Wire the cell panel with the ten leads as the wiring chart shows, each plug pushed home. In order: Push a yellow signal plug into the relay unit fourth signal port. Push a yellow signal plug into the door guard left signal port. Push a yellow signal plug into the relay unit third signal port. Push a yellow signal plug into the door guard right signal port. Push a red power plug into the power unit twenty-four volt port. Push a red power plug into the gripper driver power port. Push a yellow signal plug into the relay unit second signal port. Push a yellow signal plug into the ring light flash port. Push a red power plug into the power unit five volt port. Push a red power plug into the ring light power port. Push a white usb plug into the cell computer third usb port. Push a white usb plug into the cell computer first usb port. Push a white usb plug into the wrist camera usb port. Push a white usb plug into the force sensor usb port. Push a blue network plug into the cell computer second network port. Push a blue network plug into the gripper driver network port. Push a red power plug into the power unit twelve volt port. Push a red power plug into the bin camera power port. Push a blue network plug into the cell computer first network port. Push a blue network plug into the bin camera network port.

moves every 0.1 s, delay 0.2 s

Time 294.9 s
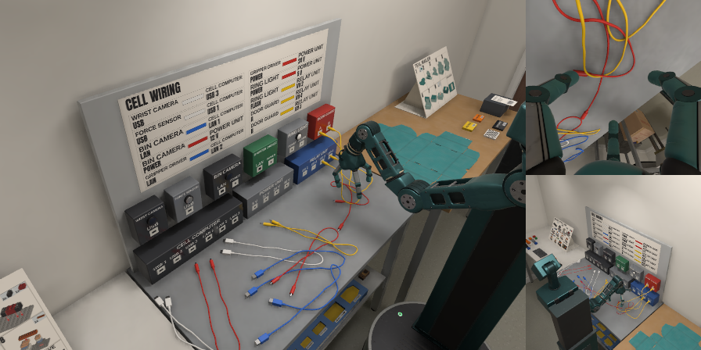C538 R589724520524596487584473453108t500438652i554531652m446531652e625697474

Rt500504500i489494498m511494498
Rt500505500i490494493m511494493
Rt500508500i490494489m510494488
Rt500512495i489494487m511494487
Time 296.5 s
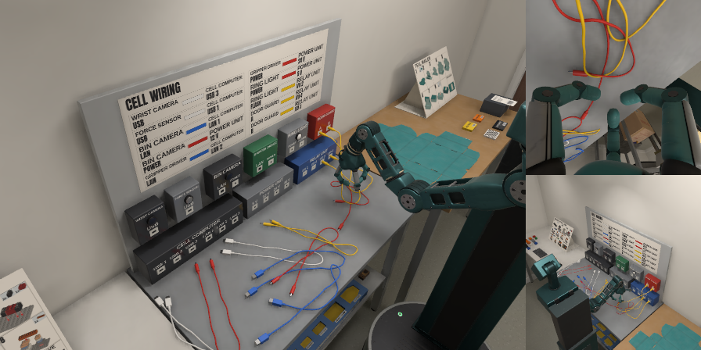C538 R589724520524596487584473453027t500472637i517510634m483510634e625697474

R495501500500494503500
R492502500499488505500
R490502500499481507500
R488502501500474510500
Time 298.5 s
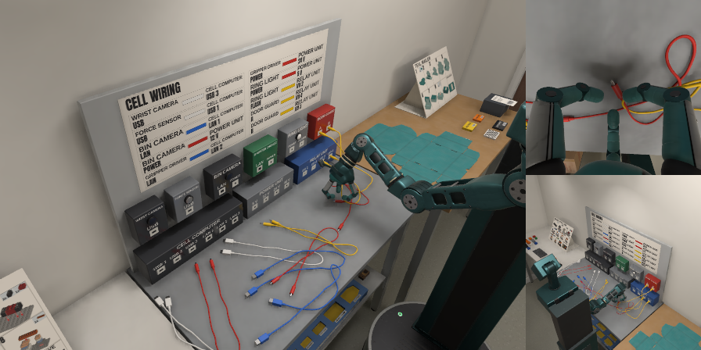C538 R574739520500600500593500537031t500476636i520512636m479512637e628699475

R500514500
R500511500
R500508500
hold
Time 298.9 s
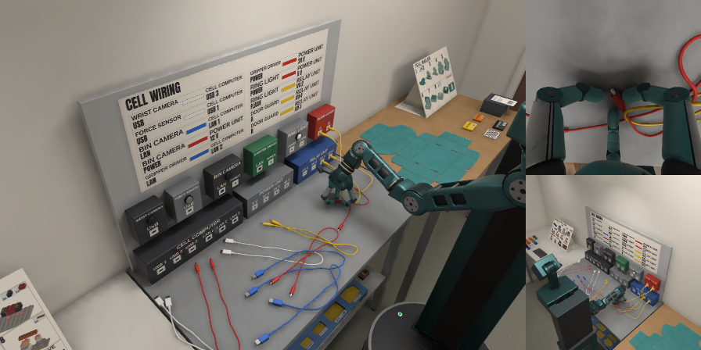C538 R574746520500600500593500537031t500476636i520512636m479512637e629700474

hold
Ri501501500
Rt500505500i496498500m504498500
hold
hold
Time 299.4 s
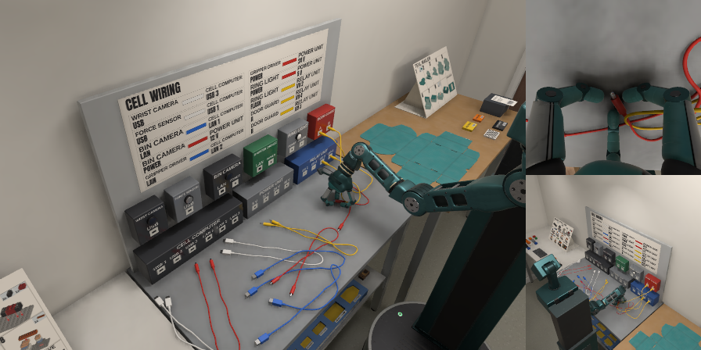C538 R574747520500600500593500537031t500476636i520512636m479512636e629700474

Rt500503501i496498501m504498501
Rt500503501i496498501m504498501
hold
R500501499t500504500m500500501
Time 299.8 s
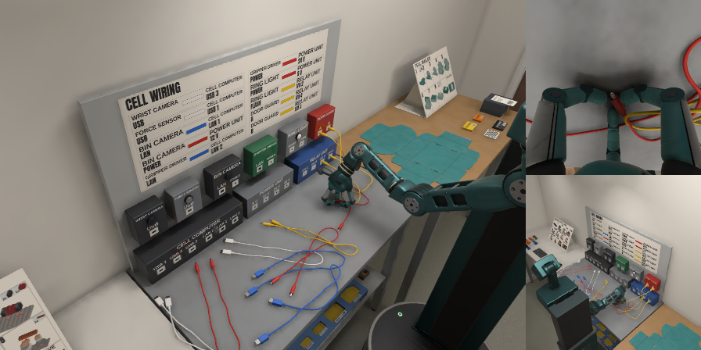C538 R574747520500600500593500537021t500481636i516510636m483510636e629700474

R500498499t500504500i501500500m499500500
R500493499t500504500
R500488500t500504500
R501485500t500505500
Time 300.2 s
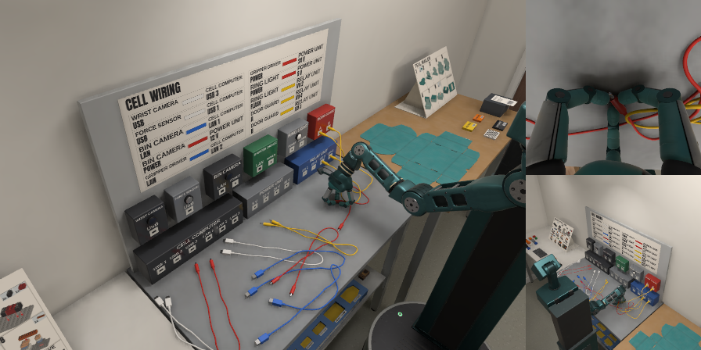C538 R574747520500600500593500536016t500486637i515508637m485509637e629700474

R501485500t500505500
R500488500t500505500
Rt500502500
Rt500504497i493496496m507496496
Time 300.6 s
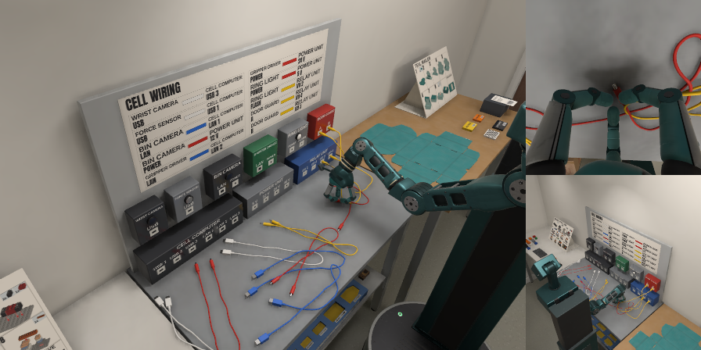C538 R575741520500600500593500537013t500491637i515509637m485509637e628700474

Rt500502500i498499500m502499500
R500499500i496498500m504498500
Ri497499502m502499502
Rt500491501i499500501m501500501
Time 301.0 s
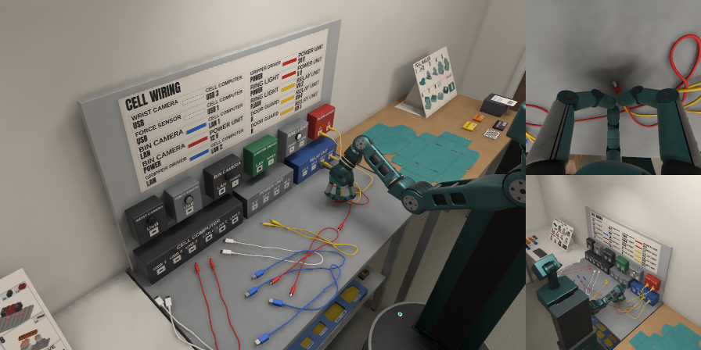C538 R574740520500600500593500537004t500496635i512507635m488507635e628699474

Rt500486500i505503500m495503500
Rt500482500i510506500m490506500
hold
hold
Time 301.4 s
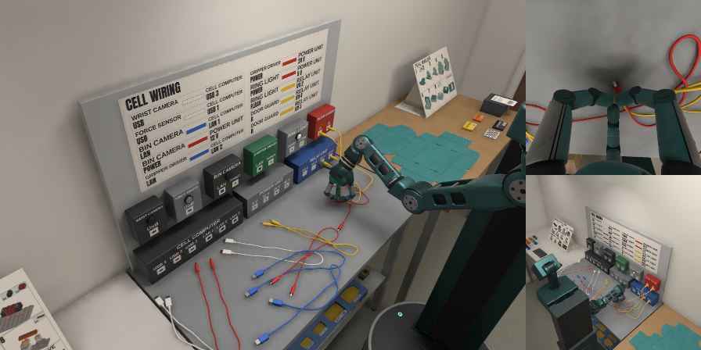C538 R574740520500600500593500537009t500488637i512507637m488507637e628699475

hold
hold
hold
hold
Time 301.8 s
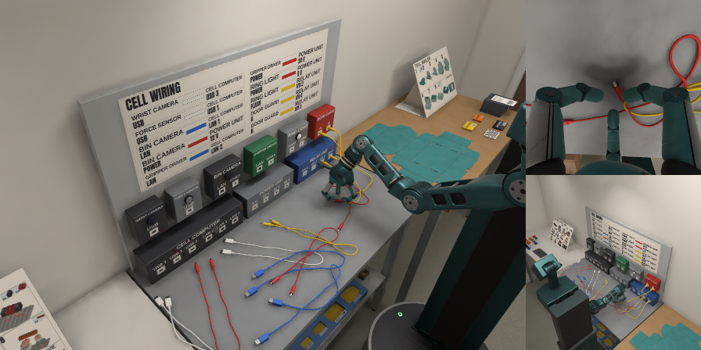C538 R574740520500600500593500537031t500476637i521512637m479512637e628699475

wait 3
R501502500500503500500
R502504501500505500500
R503506501500507500500
R503509501500508500500
R502512500500505500500
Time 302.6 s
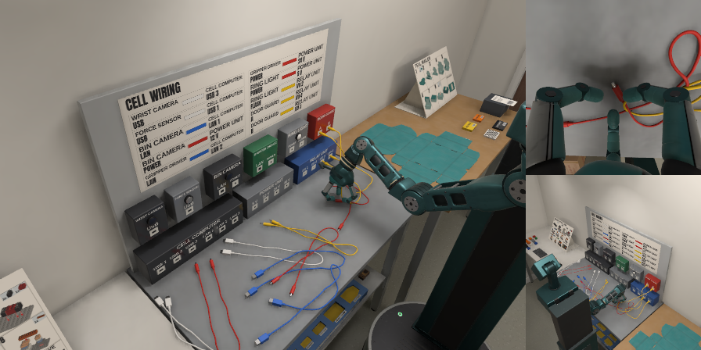C538 R575741520500600500595500532031t500476637i521512637m479512637e628700474

R501513500
R500512500
R500509500
hold
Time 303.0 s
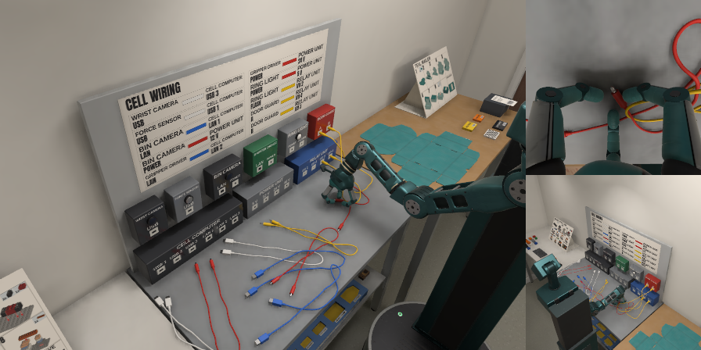C538 R576746520500600500597500526032t500476637i521512637m479512637e630702472

hold
R501502500500501500500t500504500i498499500m502499500
Rt500506500i496497500m504497500
R500502500500500500500
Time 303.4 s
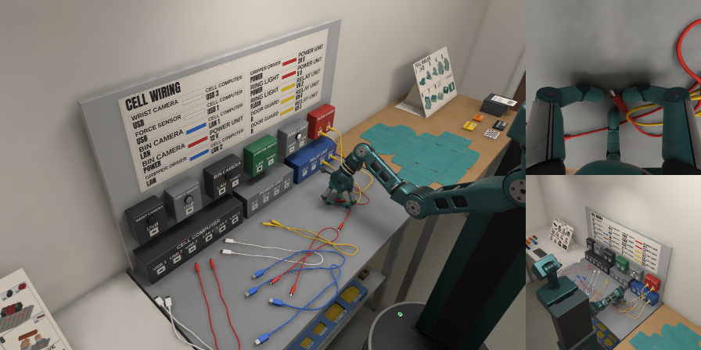C538 R575747521500600500597500526031t500476636i520512637m479512637e630702472

Rt500504500i496498500m504498500
Rt500503500i496498500m504498500
Rt500503500i496498500m504498500
Rt500503500i496498500m504498500
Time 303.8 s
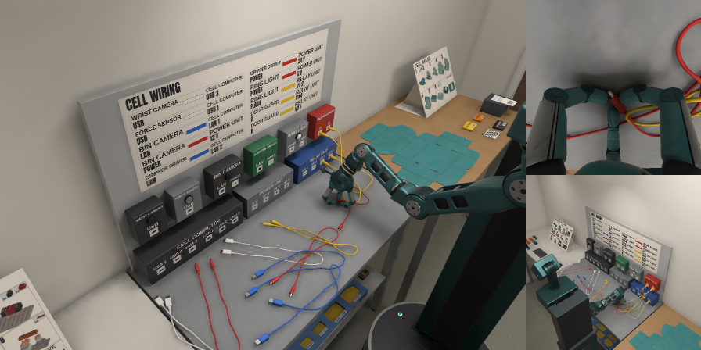C538 R576747521500600500597500525020t500482636i516509636m484509636e630702472

Rt500498500i501500500m504498500
R501501499t500504497i494496496m506497496
R500498499t500509494i487493491m511493491
R498495500t500513492i482490487m515491487
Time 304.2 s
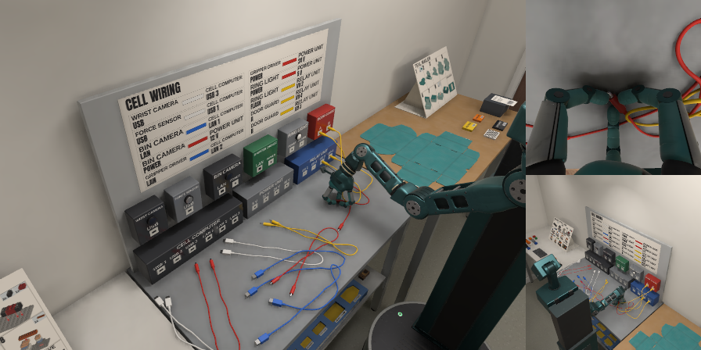C538 R575747521500600500597500525016t500483636i515508636m487507636e630702472

R497491501m513492489
R497490501m513493490
R495489501
R493489502t500510494i482490487
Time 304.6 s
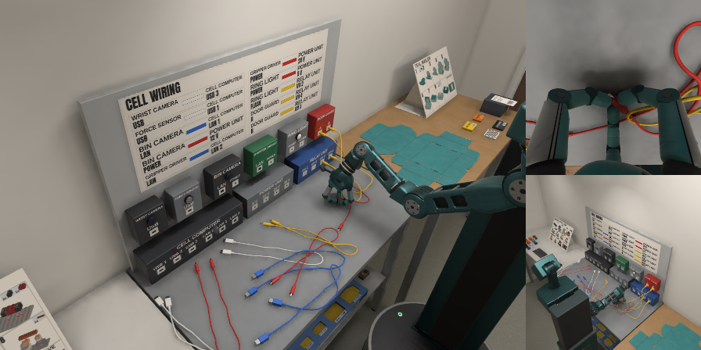C538 R575745521500600500597500525009t500488634i514508635m491505634e630702472

R495493502
hold
hold
hold
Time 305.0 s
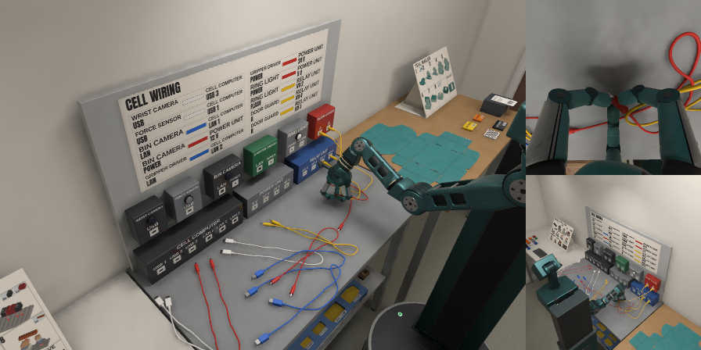C538 R573742521500600500597500525009t500488634i514508636m491505634e628700474

R496493498500501500500
R491486495500502500500
R485477492500504500500
R481472489500506500500
R477474486500507500500
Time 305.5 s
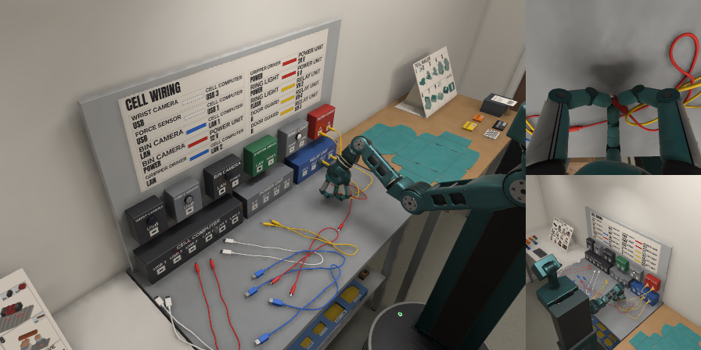C538 R571739520500600500597500524009t500488634i514508636m491505634e626699474

R473480483500508500500
R471489479500509500500
R470499476500510500500
R470507476500509500500
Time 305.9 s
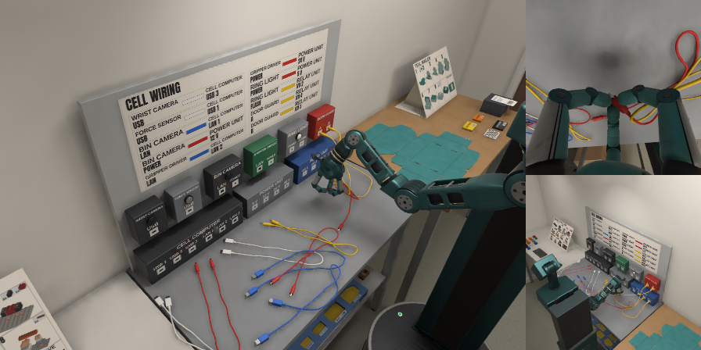C538 R561728514500600500599500514009t500488634i514508636m491505634e620696472

R470513479500508500500
R473521488500508500500
R476527498501507501500
R480529506501505501500
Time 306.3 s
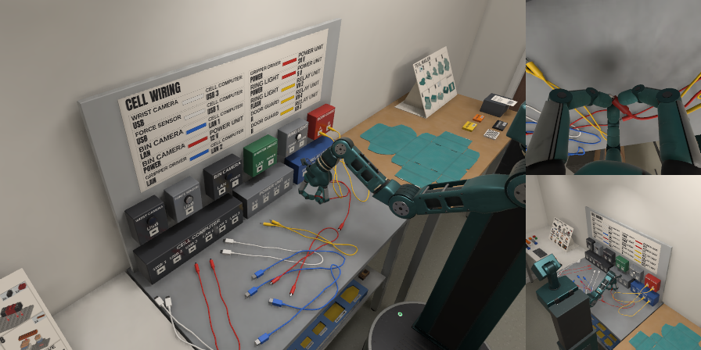C538 R548730504500600500600500500008t500489634i514508636m492505634e613695465

R484528510
R489522510
R493514506t500507496i485492491m509495493
R497507503t500502499i494497498m503498498
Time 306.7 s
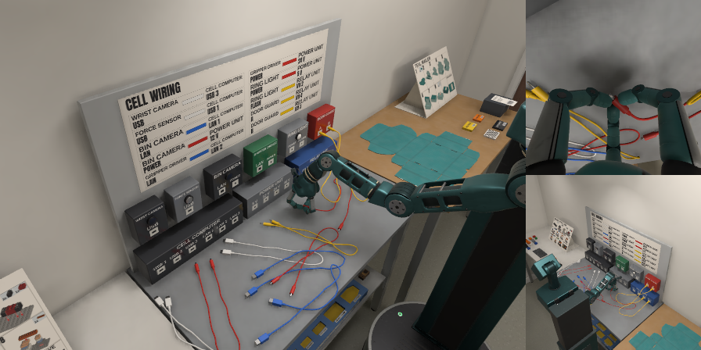C538 R539742505501600500600499493008t500489634i514508636m492505634e609691464

Rt500499500i499500500m499500500
Ri500500499
Rt500498499i501500498m498501499
Rt500497500i501501499m498501500
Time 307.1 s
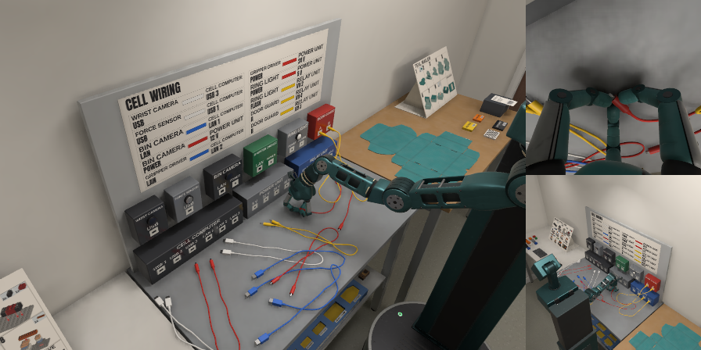C538 R537746507500600500600500493010t500488634i515509637m491505635e608689466

Rt500493501i504502499m493504500
Rt500493502m493504502
hold
Ri500500501
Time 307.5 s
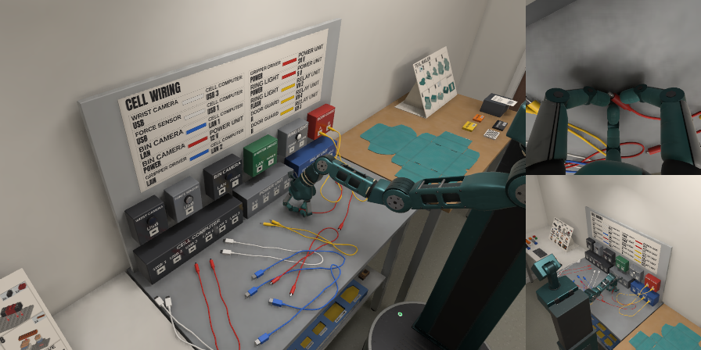C538 R537746507500600500600500493016t500484634i518510636m488507634e608689466

Rt500497501i500500501m496502501
Rt500496500i501501500m496502500
Rt500497500m496502500
Rm498501500
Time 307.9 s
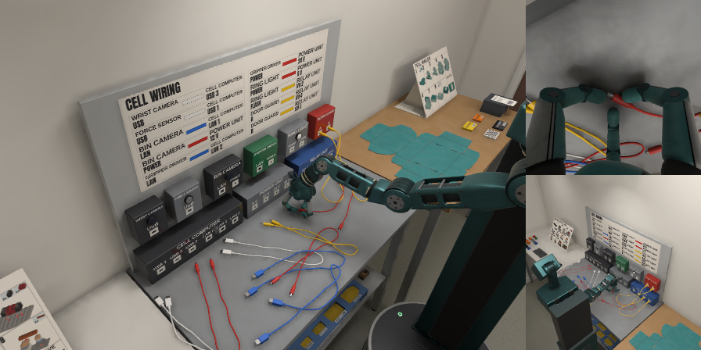C538 R537746507500600500600500493026t500479636i520511637m483510636e608689466

R500498500
R500492500
R500484500
R500474500
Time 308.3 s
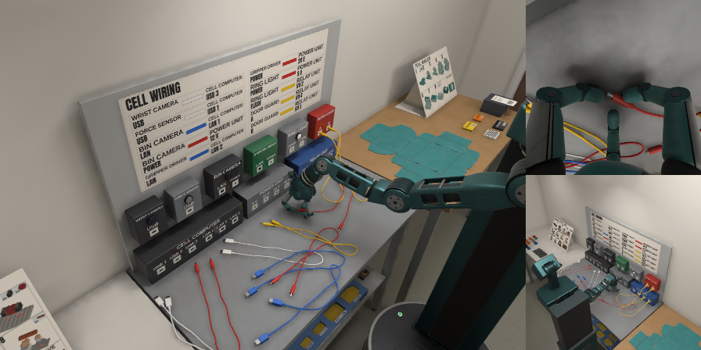C538 R537746507500600500600500493031t500476636i521512636m479512636e608689466

R500468500
R500473500
R501483500
R501492500
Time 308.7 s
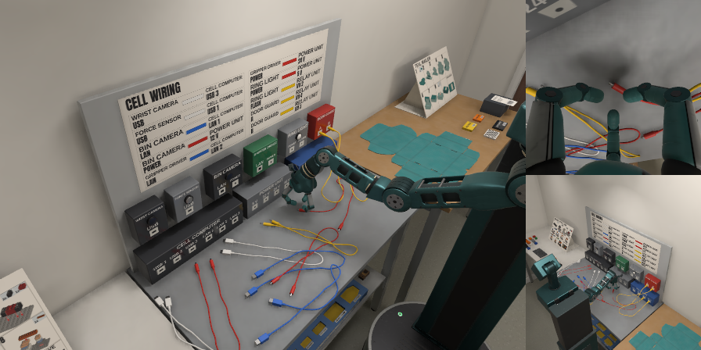C538 R537736507500600501600501493031t500476636i521512636m479512636e607688466

hold
hold
hold
R502495497
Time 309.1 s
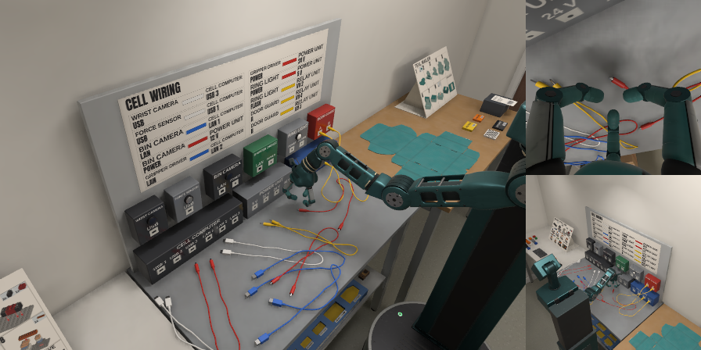C538 R537731507500600501600500493031t500476636i521512636m479512636e607687466

R504490495
R507484492
R509481490
R508483492
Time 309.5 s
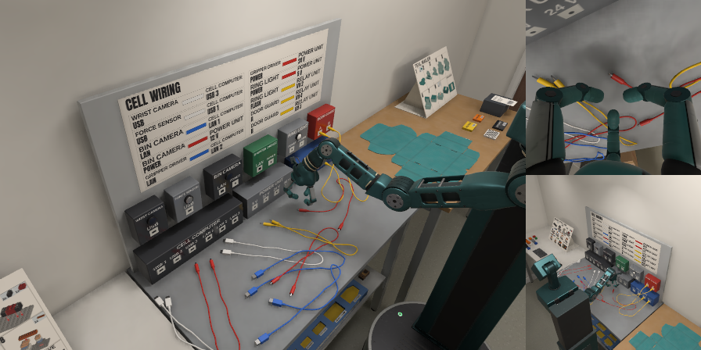C538 R538728505500600501600500493031t500476636i521512636m479512636e607688466

R505489495
R502495498
hold
hold
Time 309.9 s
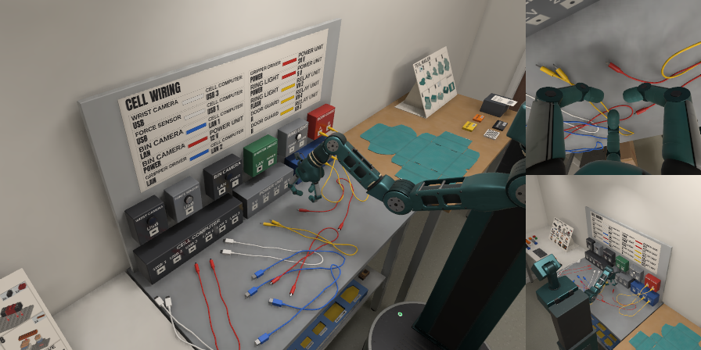C538 R541722503500600501600500493031t500476636i521512636m479512636e608690465

B503500500
B514500501
R500500499 B528500502
B541500504
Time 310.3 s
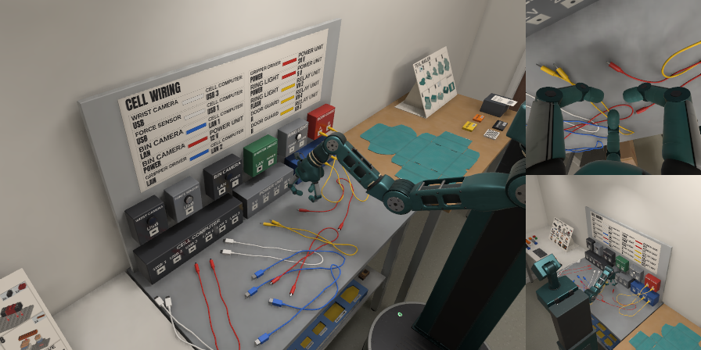C538 R541722502500600500600500493031t500476636i521512636m479512636e608690465

B551500505
B557500505
B559500505
B556500505
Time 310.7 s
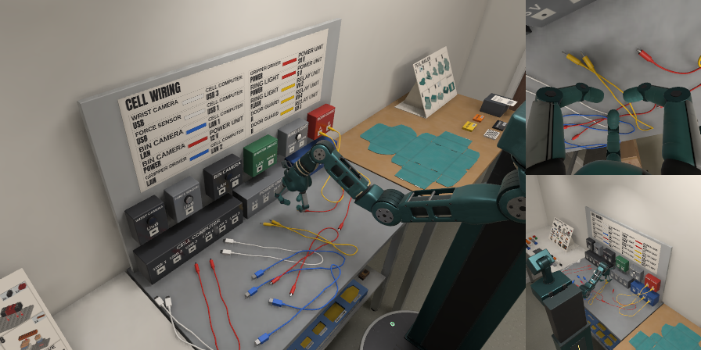C538 R527722487500600500600500494031t500476636i521512636m479512636e596690452

B549500505
B538500504
B526500502
B512500501
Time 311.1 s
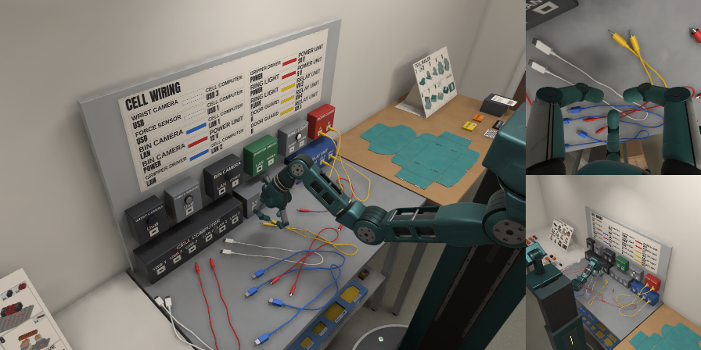C538 R510722468500600501600500495031t500476636i521512636m479512636e579690434

hold
R502499502
hold
hold
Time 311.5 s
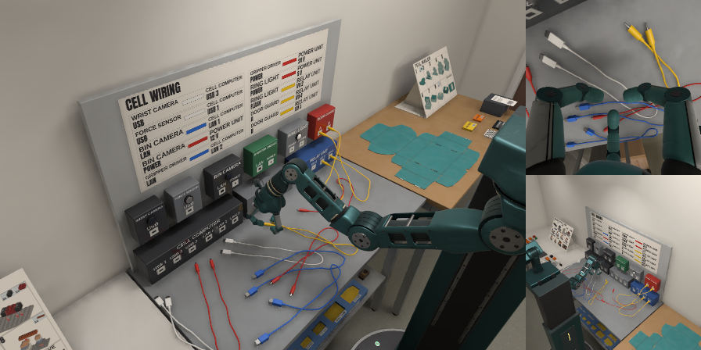C538 R506722464500600501600500495031t500476636i521512636m479512636e574690428

hold
R506501505500500501500
R515501512500501503500t500501500
R526502521501501507500t500503500i497498499m503499499
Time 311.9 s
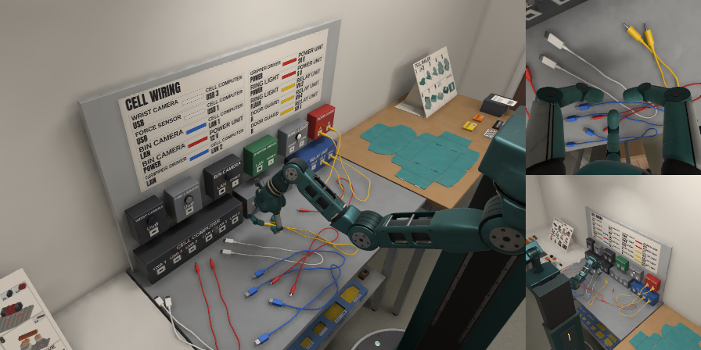C538 R506722464500600501600500495031t500476636i521512636m479512636e574690429

R534503529502501511500i498499500m501499500
R542505535502503515500t500502499i497498499m502499499
R547506538502503518500t500505497i493496496m507496496
R548506539502503520500t500503501i497498501m503498501
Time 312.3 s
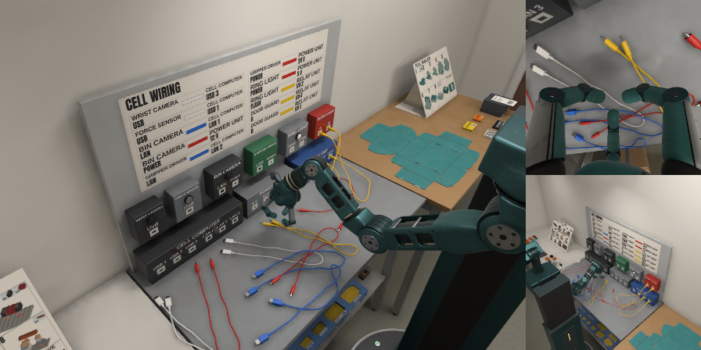C538 R518723475487599502599514494027t500479636i519511636m481511636e583697432

R548506540502503520500t500502499i496498498m504498498
R547507540502503519500t500499502i501501503m499501503
R544510539502502517500t500502499i497498499m503498499
R530519532501502512500t500505497i493496496m507496496
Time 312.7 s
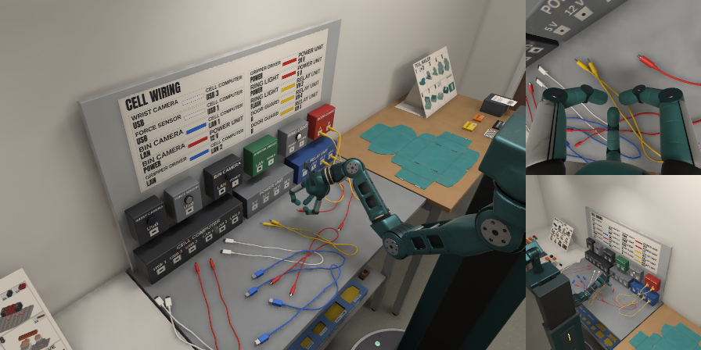C538 R538725493458591506590542490018t500482635i515508635m485509634e604708435

R513527523500501506500t500500501i501501501m499501501
R500524513500500502500
R495516505
R496508500
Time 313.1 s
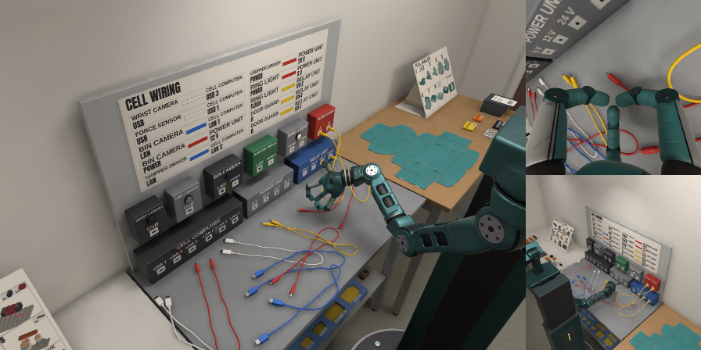C538 R548734506445583508582556488013t500484635i512507634m487507634e615709438

Rt500499500
hold
R500500500
hold
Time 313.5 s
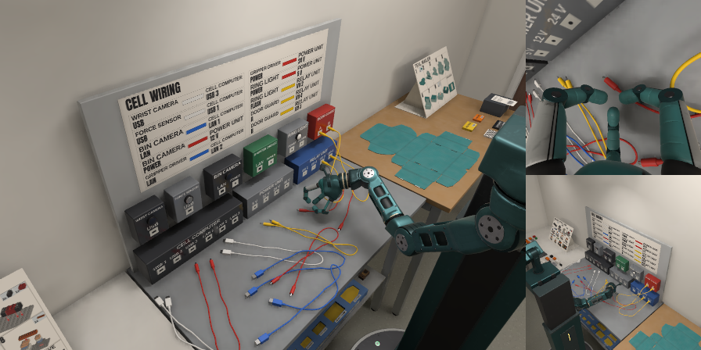C538 R547737507445583508582556488020t500481636i516509636m484509636e615709438

hold
R496503501
R492507502500499500500
R490510502500498500500
R490512503500498500500
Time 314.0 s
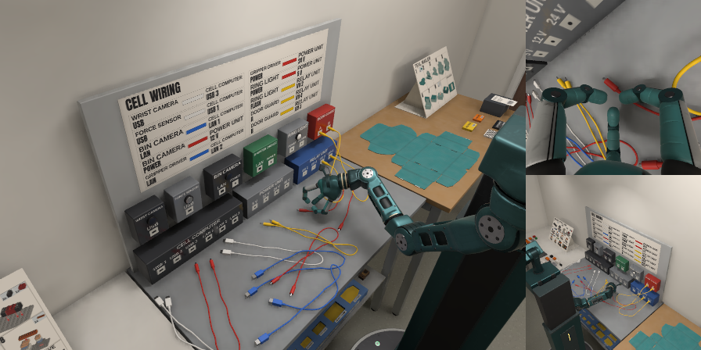C538 R546738507445583508582556488020t500481636i516509636m484509636e614709439

R493513502
R496512501
R498510500
R499507499
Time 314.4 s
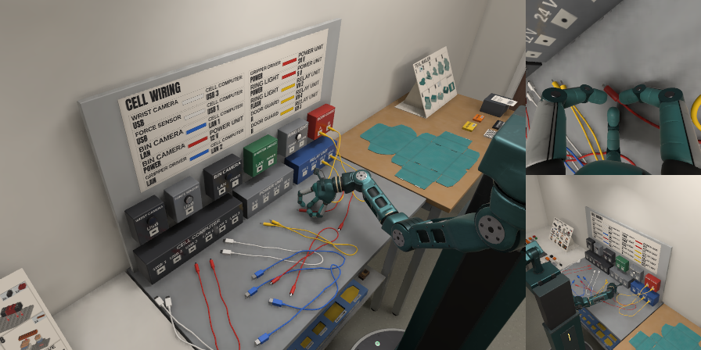C538 R542743508445583506583555490021t500481636i516509636m484509636e612706441

hold
hold
Rt500503500i498499500m502499500
Rt500505500i496498500m504498500
Rt500505500
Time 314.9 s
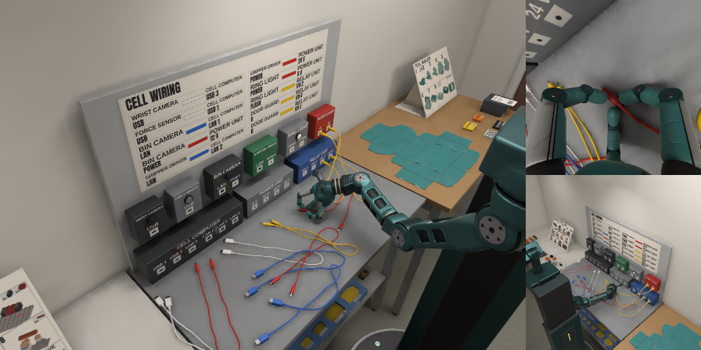C538 R542745508445583507583556490020t500481636i516509636m484509636e612706441

Rt500504500i496498500m504498500
Rt500504500i496498500m504498500
Rt500504500i496498500m504498500
Rt500499500i498499500m501499500
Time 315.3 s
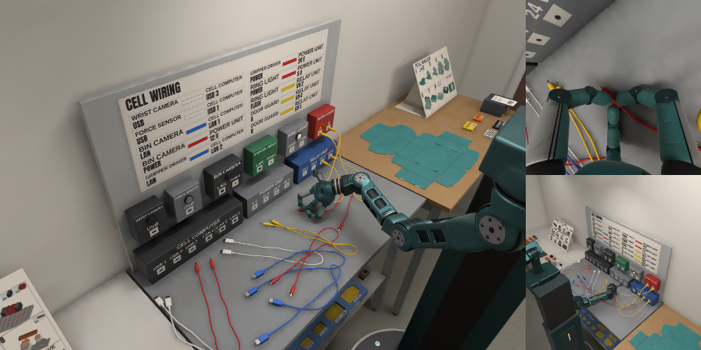C538 R542745508445583507583555490010t500487636i512507636m488507636e612706441

Rt500502498i495497496m504498496
R499503500
Rt500504498i495497496m505497496
Rm506497496
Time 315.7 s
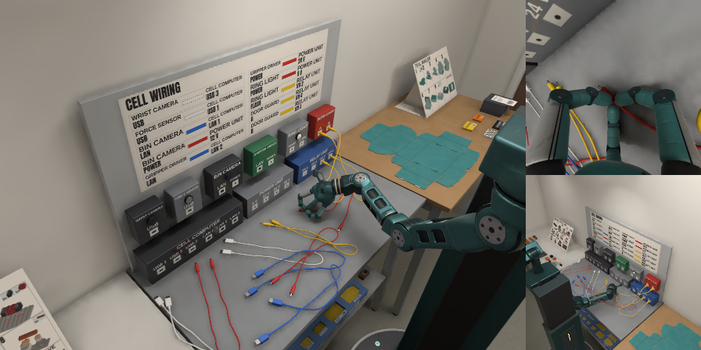C538 R542745508445583507583556490007t500488635i510506636m489506636e612706441

Ri494496496m507496496
R500502499i493496495m508496495
R500498499t500502500i492496494m508495494
R500494499t500502500i491495493m509495493
R500488500i490495492m510495493
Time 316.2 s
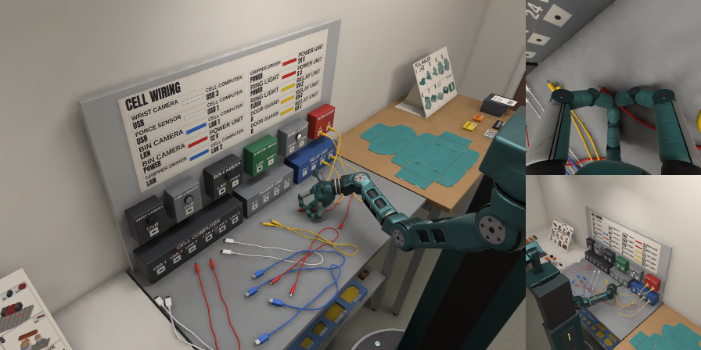C538 R542745508445583507583556490005t500491634i510506637m489506636e612706441

R500484500t500503499i490495492m510495492
R500482500t500506497i490494492
R500483500t500506496i489494491m511494492
R500490500t500507496i488493491
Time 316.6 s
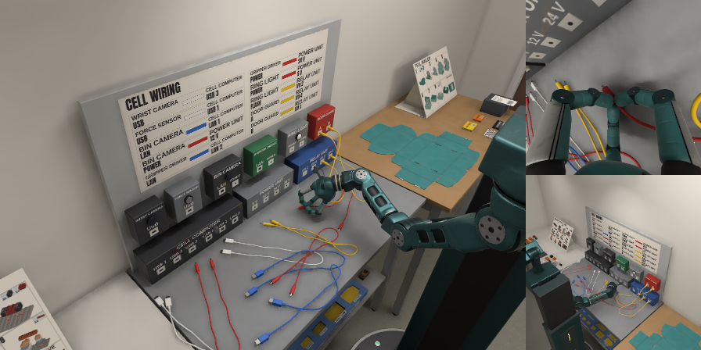C538 R542740508445583507583556490004t500491635i510506636m490506636e612706441

R500497500t500506496i488493490m512493491
Rt500505497i487493490m513493490
Rt500506497i486492489m514492489
Ri486492488
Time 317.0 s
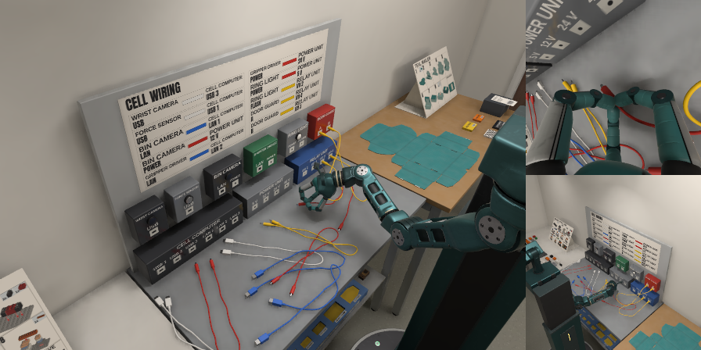C538 R541736508445583506583556490002t500494633i509505636m490506636e612706441

Rt500507496i485491487m515491487
hold
R500499500t500508495i483490486m517490486
R501497501500503501500
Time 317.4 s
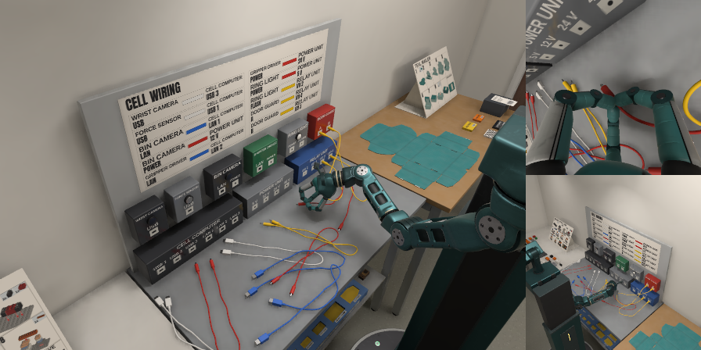C538 R541736508445583506583556490001t500494633i509505637m491505637e612706441

R503493501501508502500t500509494i483490484m517490484
R505491501501514504500
R505488501502520505500
R505487502503525506500
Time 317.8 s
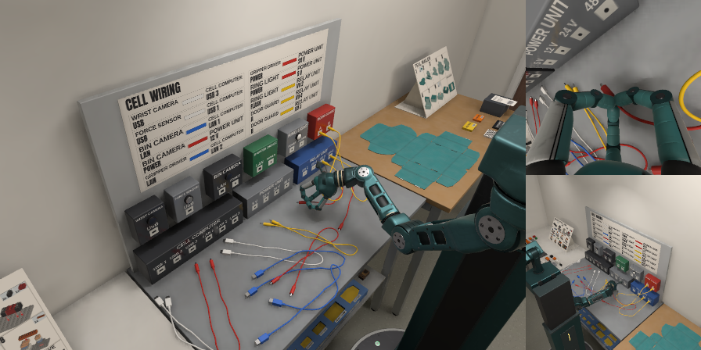C538 R542734508444582512580557484001t500494634i509505637m491505637e612708439

R506486502503528507500
R505486502504525506500
R505487502504521505500
R504490502503515503500
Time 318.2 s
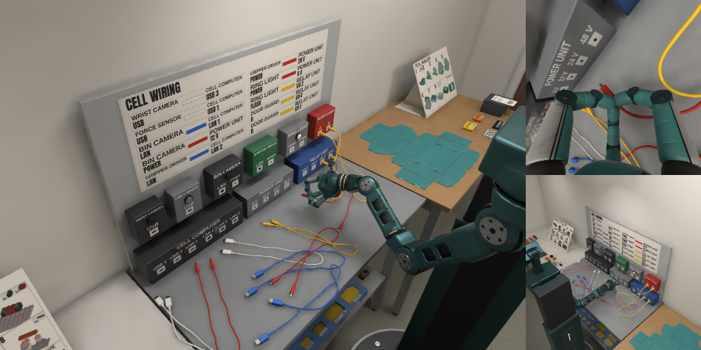C538 R545728510445576536563565458001t500495634i509505637m491505637e614716427

R502493501502509502500
hold
R500500500500501500500
hold
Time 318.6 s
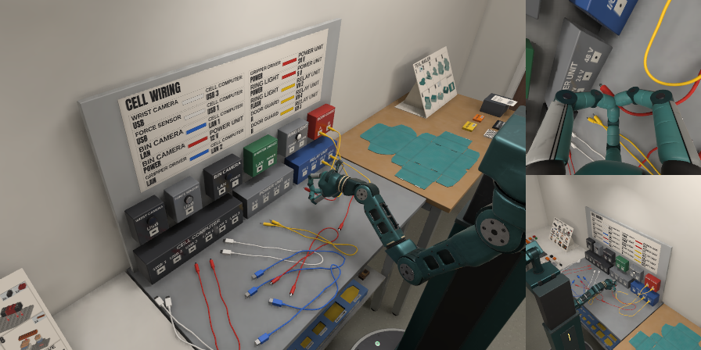C538 R546724511450572548552570450001t500495634i509505637m491505637e614719421

hold
R501500500 B501500501
B509500500
B524500499
